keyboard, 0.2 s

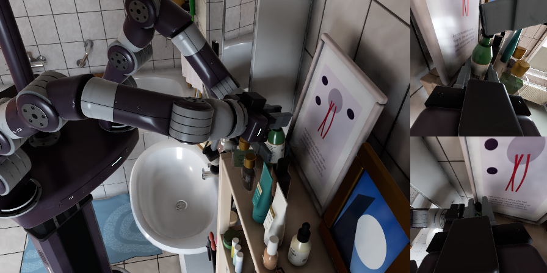R 147 477 608, 76 37 53, 57 0 -82, 18. L 149 568 603, 44 9 -89, -90 0 -44, 35. Camera 2066, 0 66 75, 100 0 0

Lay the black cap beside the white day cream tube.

R> d1 r2 x10 L> x15
